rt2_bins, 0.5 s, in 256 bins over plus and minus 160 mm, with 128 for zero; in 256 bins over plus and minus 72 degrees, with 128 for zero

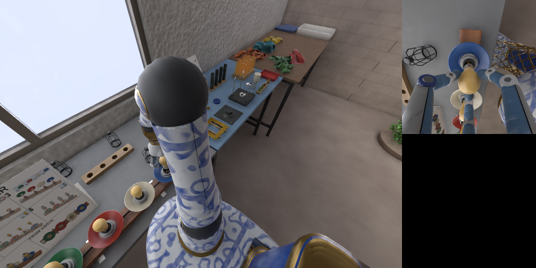R 352 -104 985, 1 0 -100, -89 45 -1, 37, tips 0 -26 146, 23 13 146, -23 13 146. Base. Camera -12 90 1603, 40 -51 -76, -78 -62 0

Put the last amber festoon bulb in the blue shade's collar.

0 128 129 116 128 128 128 216 128 128 128 128 128 128 128 128 128 128 128 128
